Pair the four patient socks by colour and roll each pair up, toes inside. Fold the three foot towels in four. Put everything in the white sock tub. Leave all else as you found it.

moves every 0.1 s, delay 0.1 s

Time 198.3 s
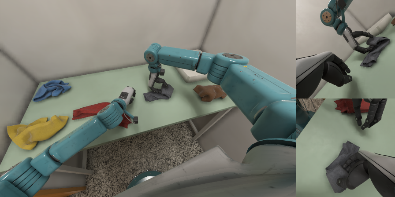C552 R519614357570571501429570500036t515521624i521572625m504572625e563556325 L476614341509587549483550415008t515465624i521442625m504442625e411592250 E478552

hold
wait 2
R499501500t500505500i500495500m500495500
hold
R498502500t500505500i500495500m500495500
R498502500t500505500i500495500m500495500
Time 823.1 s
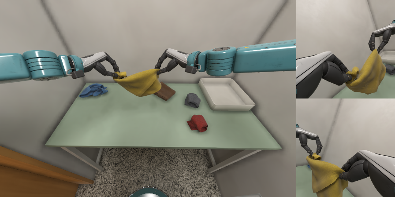C546 R511562348441578521466453582001t515538626i522554626m506553626e608517283 L466564345552581526474544414002t515462624i517443625m504445624e381522265 E495546

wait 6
Lt504472487i503519492m500507497
Lt502488494i504507497m500497499
Lt501510500i503492500m500485501
Lt500518500i503483500m500483501
Lt499520500i502482500m500484501
Lt499513500i502489500m500492500
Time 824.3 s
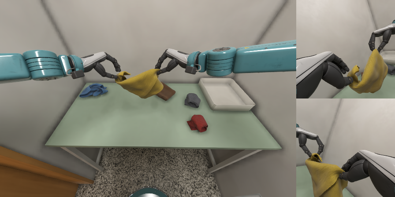C546 R511562348441578521466453582001t515538626i522554626m506553626e609517283 L466564345552581526474544414028t515474624i520432625m504430625e381522265 E495546

Lt500504500i501497500m500497500
Rm499487493
hold
hold
hold
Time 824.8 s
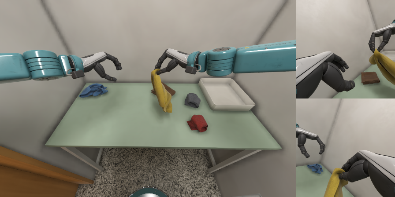C546 R511562348441578521466453582001t515538626i522553626m505553626e609517283 L466564345552581526474544414041t515481624i522425625m504425625e381522265 E495546

hold
hold
hold
hold
R501498499501501499500 L499502500498501499500
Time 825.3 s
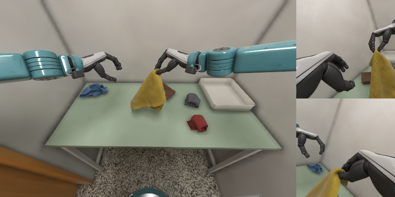C546 R511562348441578521466453582001t515538626i522553626m505553626e609517283 L466564345552581526474544414041t515481624i522425625m504425625e381522265 E495546

R503495499503502498500 L498504499496503498500
R505492498505503497500 L498506500493503496500
R506489498507504497500 L499508500492503494500
R507487499508505496500 L500511501491504492500
R507486499509506495500 L500514502490504491500e520481512
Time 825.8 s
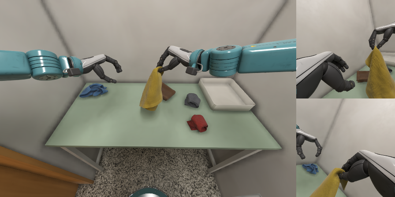C546 R514558347446578531468447579000t515538626i522553626m505553626e610516282 L465567345559579515473537411041t515481624i522425625m504425625e384516266 E495546

R507486499509506494500 L501515503490503490500
R507485499509506494500e498489495 L502517501489503490500
R506486499508505495500e499489495 L503518501489502490500e508510513
R506487498508505495500 L504517501490502490500e503517512
R505489498507505496500 L504518501490501489500e501521511
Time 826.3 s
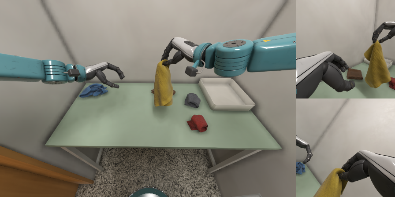C546 R518550347458577548471438573000t515538626i522553626m505553626e610511279 L467575345573568497473524407041t515481624i522425625m504425625e392513272 E495546

R505489499506505496500e501498498 L504518501490500489500e501522510
R505489499505504496500e501502499 L505518501490500490500e500524509
R505490500505504497500 L506518501490500490500e501524508
R504491499505504497500 L506519501490499490500e501526508
R503491499505504497500 L507519501490499490500e502527508
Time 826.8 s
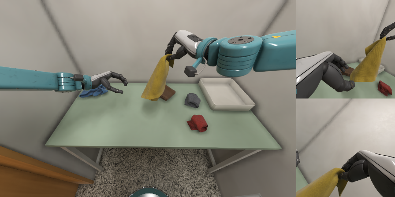C546 R521545347467574559472433569000t515538626i522554626m505553626e611510278 L470584345584552485476512404041t515481624i522425625m504425625e392524277 E495546

R503492499504503498500 L507518501491499490500e501526505
R503493500503503498500 L507516500491499491500e501525504
R502495500502502499500 L505512500493499493500e500521502
R501497500501501499500 L503509500496499495500
hold
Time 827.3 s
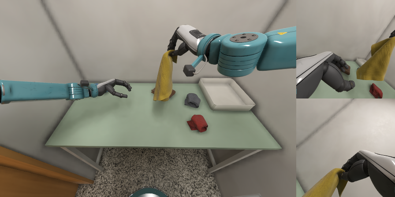C546 R522541347473571565473430566000t515538626i522554626m505553626e610508277 L474591345591535480478500402041t515481624i522425625m504425625e393537280 E495546

L501501500
hold
hold
hold
hold
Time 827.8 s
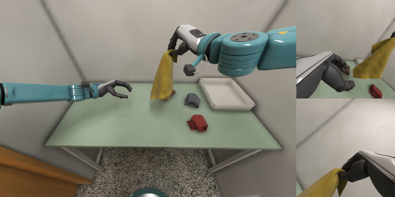C547 R521539350473571565473430566000t515538626i522554626m505553626e608506280 L472591348592534480479500402041t515481624i522425625m504425625e392538283 E495546

hold
hold
R500499500
hold
hold
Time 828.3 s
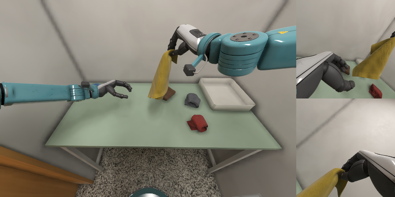C547 R521539350473571565473430566000t515538626i522554626m505553626e608506280 L472591348592534480479500402041t515481624i522425625m504425625e392538283 E495546

hold
hold
hold
hold
hold
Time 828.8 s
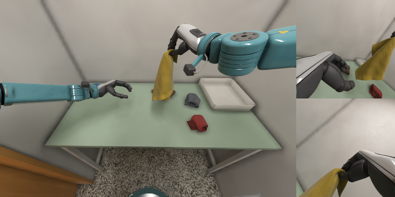C547 R521539350473571565473430566000t515538626i522554626m505553626e608506280 L472591348592534481479500402041t515481624i522425625m504425625e392538283 E495546

hold
hold
hold
hold
hold
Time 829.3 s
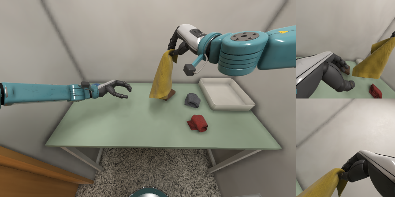C547 R521539350473571565473430566000t515538626i522554626m505553626e608506280 L472591348592534481479500402041t515481624i522425625m504425625e392538283 E495546

hold
hold
hold
hold
hold
